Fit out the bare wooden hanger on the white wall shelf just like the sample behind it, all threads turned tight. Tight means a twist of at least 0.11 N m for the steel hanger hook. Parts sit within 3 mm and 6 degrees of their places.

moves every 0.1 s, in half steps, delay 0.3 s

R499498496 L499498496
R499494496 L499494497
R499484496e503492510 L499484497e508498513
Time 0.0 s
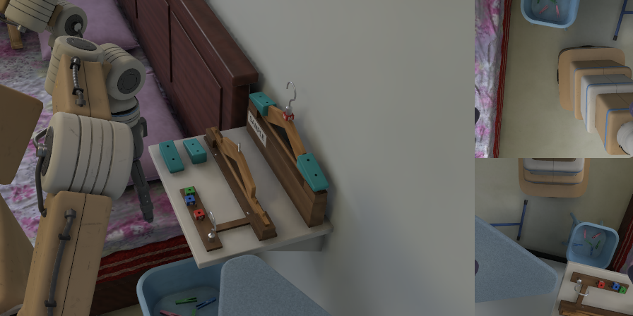C541 R464680433500600500444500583126t500426646i500574647e465611373 L430691491500600500556500417126t500575646i500426647e375617500

R499472496e506482513 L499470496e514492522
R499460497e504470512 L499458496e514482520
R499452497e496466511 L499450496e513472513
R497444495e492462510 L499444496e507462504
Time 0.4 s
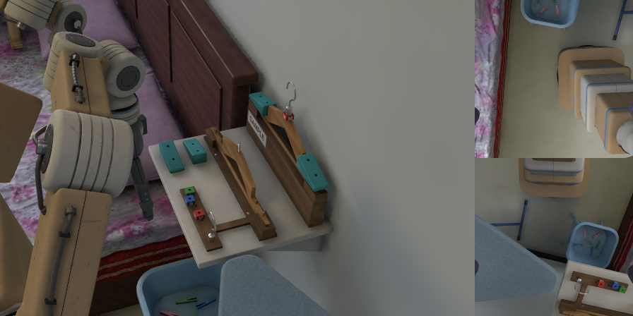C541 R464677433500600500444500583126t500426646i500574647e465611374 L430688491500600500556500417126t500575646i500426647e375616501

R497450495e497464509 L499450496e504458499
R499456496e499464510 L499456496e504458499
R501460496e501466509 L499458497e504460501
R499460496e501466509 L499458497e502460501
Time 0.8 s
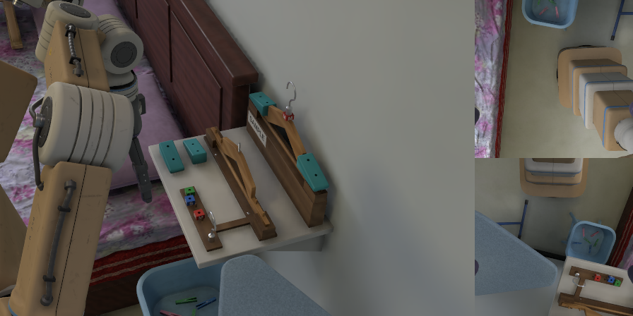C541 R464667433500600500444500583126t500426646i500574647e465603375 L430678491500600500556500417126t500575646i500426647e377610503

R497458495e499464508 L499456496e502460501
R497458497e499464508 L499456496e502460501
R499456496e499464508 L499456496e502460501
R499456496e499464508 L499454496e502458501
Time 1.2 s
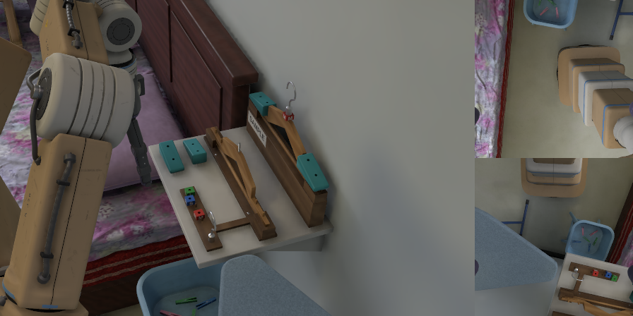C541 R464658433500600500444500583126t500426646i500574647e466595377 L430669491500600500556500417126t500575646i500426647e377601503

R499456496e500462506 L499454496e502458501
R499456496e498462506 L499454496e502458501
R499460496e503462505 L499460496e503460503
R499470496e513466504 L499470496e504466508
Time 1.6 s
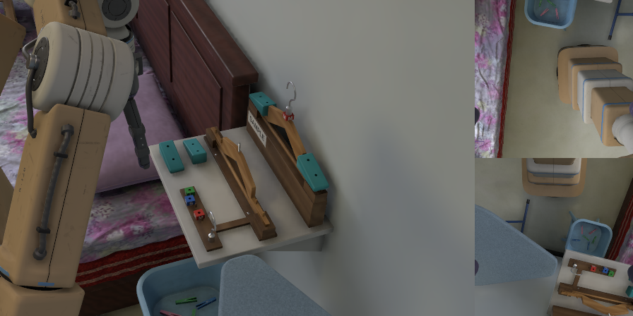C541 R464649433500600500444500583126t500426646i500574647e466586378 L430660491500600500556500417126t500575646i500426647e377592503

R499484496e509480503 L499484497
hold
hold
hold
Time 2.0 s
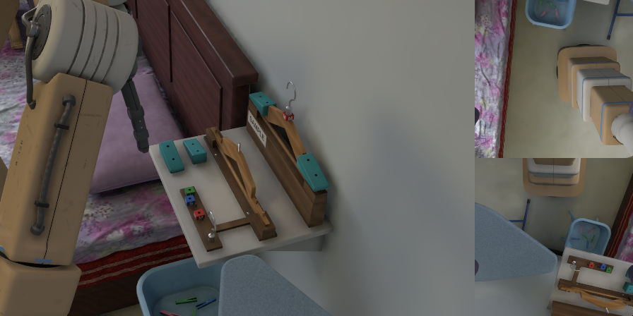C541 R464642433500600500444500583126t500426646i500574647e467578378 L430653491500600500556500417126t500575646i500426647e377583504

hold
hold
hold
Re491490489 L499496496
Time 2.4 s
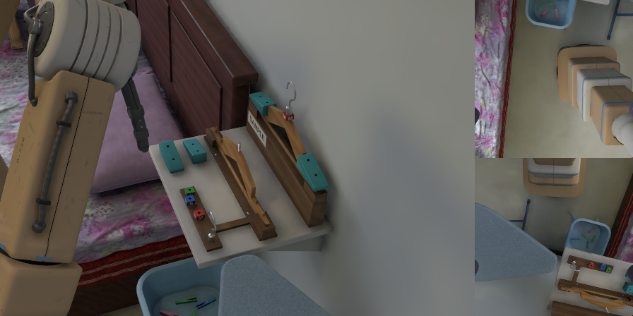C541 R464642433500600499444500583126t500426646i500574647e468577378 L430653491500600500556500417126t500575646i500426647e377583504

Re486484480
Re487484483
hold
Re496494494
hold
